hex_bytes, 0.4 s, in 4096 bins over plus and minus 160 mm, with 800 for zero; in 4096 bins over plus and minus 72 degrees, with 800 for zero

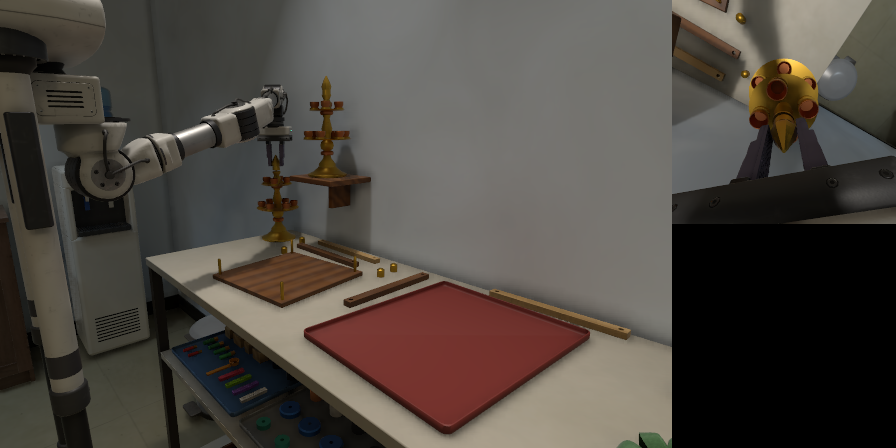R -207 118 1461, 0 100 1, -99 0 12, 29. Base. Camera 387, 0 22 97, 100 1 0

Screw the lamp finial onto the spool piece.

7FF7FE8027FD802C65DDA800800800
